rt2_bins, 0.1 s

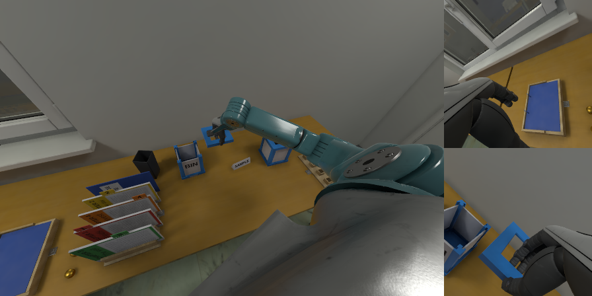R 498 -343 192, 0 0 -100, 95 -31 0, 18, tips 16 28 124, 21 62 125, 4 61 125. L 438 375 272, 0 0 -100, -95 -31 0, 96, tips 15 12 123, 21 -106 124, 4 -106 125. Base. Head -39 47. Camera 120 -49 655, 53 -43 -73, -63 -78 0

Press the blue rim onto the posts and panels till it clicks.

0 128 128 128 128 128 128 246 128 128 128 128 128 128 128 128 128 128 128 128 128 128 128 0 128 128 128 128 128 128 128 128 128 134 145 128 128 128
